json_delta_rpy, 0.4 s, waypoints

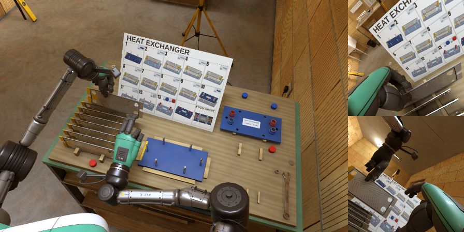R 510 69 175, 88 1 -47, 47 1 88, 90, tips 15 -6 124, 24 100 125, 6 99 125, -10 40 66, -21 39 60. L 627 210 188, -16 0 -99, -99 -3 16, 0, tips 15 -41 124, 26 -52 125, 5 -53 124, -10 -41 57, -21 -41 53. Base. Camera 85 -162 907, 58 13 -81, 26 -97 4

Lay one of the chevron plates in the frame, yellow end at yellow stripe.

{"right": {"position": {"x": -0.2, "y": 0.0, "z": 0.1}, "rotation": {"roll": 0.1, "pitch": 0.0, "yaw": -0.4}, "thumb": {"thumb_x": 0.1, "thumb_y": -0.3, "thumb_z": -0.1}, "index": {"index_x": -0.9, "index_y": -1.0, "index_z": 0.0}, "middle": {"middle_x": 0.0, "middle_y": -0.2, "middle_z": 0.0}, "ring": {"ring_x": 0.1, "ring_y": -0.7, "ring_z": 0.7}, "little": {"little_x": 0.6, "little_y": 0.2, "little_z": -0.1}}, "left": {"position": {"x": -50.4, "y": -78.4, "z": 4.8}, "rotation": {"roll": -0.2, "pitch": 15.3, "yaw": -0.2}, "thumb": {"thumb_x": 5.5, "thumb_y": -33.8, "thumb_z": -19.6}, "index": {"index_x": -7.0, "index_y": 17.0, "index_z": -9.0}, "middle": {"middle_x": 0.6, "middle_y": 16.0, "middle_z": -9.5}, "ring": {"ring_x": 0.2, "ring_y": -1.7, "ring_z": -1.6}, "little": {"little_x": 0.2, "little_y": -1.0, "little_z": -1.8}}, "base": {"forward": -0.1, "left": 0.2, "turn_left": 0.0}}
